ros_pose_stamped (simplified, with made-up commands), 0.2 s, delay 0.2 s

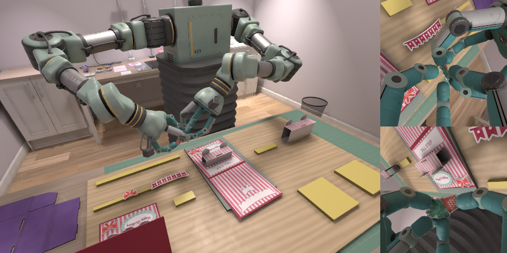R 410 -292 119, 4 71 -70, -89 -29 -35, 32, tips 0 -25 133, 22 13 133, -20 11 133. L 412 -270 142, -5 -70 -71, -4 -71 70, 16, tips 0 16 147, 14 -8 146, -14 -8 146. Base. Camera 850 -472 459, -76 37 -53, 47 88 -6
right_pose: {position: {x: 0.4097, y: -0.2916, z: 0.1195}, orientation: {x: -0.782, y: 0.488, z: 0.185, w: 0.340}}
right_gripper: {position: 0.0321}
right_thumb: {thumb_x: 0.0000, thumb_y: -0.0245, thumb_z: 0.1326}
right_index: {index_x: 0.0218, index_y: 0.0128, index_z: 0.1330}
right_middle: {middle_x: -0.0196, middle_y: 0.0106, middle_z: 0.1326}
left_pose: {position: {x: 0.4125, y: -0.2705, z: 0.1416}, orientation: {x: 0.925, y: -0.030, z: -0.015, w: 0.378}}
left_gripper: {position: 0.0159}
left_thumb: {thumb_x: 0.0000, thumb_y: 0.0159, thumb_z: 0.1468}
left_index: {index_x: 0.0140, index_y: -0.0077, index_z: 0.1463}
left_middle: {middle_x: -0.0135, middle_y: -0.0084, middle_z: 0.1465}
base: {forward: 0.0000, left: 0.0000, turn_left: 0.000}

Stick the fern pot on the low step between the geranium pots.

right_pose: {position: {x: 0.4092, y: -0.2914, z: 0.1198}, orientation: {x: -0.782, y: 0.489, z: 0.186, w: 0.340}}
right_gripper: {position: 0.0287}
right_thumb: {thumb_x: 0.0000, thumb_y: -0.0241, thumb_z: 0.1322}
right_index: {index_x: 0.0202, index_y: 0.0114, index_z: 0.1325}
right_middle: {middle_x: -0.0182, middle_y: 0.0104, middle_z: 0.1318}
left_pose: {position: {x: 0.4128, y: -0.2809, z: 0.1315}, orientation: {x: 0.925, y: -0.030, z: -0.013, w: 0.379}}
left_gripper: {position: 0.0158}
left_index: {index_x: 0.0139, index_y: -0.0075, index_z: 0.1464}
left_middle: {middle_x: -0.0143, middle_y: -0.0084, middle_z: 0.1468}
